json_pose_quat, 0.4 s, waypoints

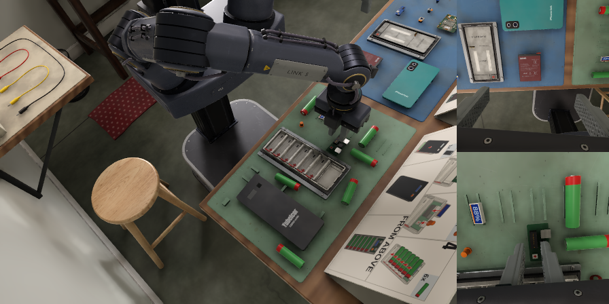R 516 28 40, 0 0 -100, 99 13 0, 20. L 410 280 235, 0 0 -100, 0 -100 0, 110. Base. Camera 780 -364 742, -51 20 -84, 63 75 -20
{"right": {"position": [0.516, 0.028, 0.040], "rotation": [0.001, -0.660, -0.751, 0.002], "gripper": 0.020}, "left": {"position": [0.410, 0.280, 0.235], "rotation": [0.000, 1.000, 0.000, -0.001], "gripper": 0.110}, "base": [0.000, 0.000, 0.000]}

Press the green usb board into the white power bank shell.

{"right": {"position": [0.518, 0.029, 0.018], "rotation": [0.001, -0.663, -0.749, 0.003]}, "left": {"position": [0.411, 0.280, 0.235]}}
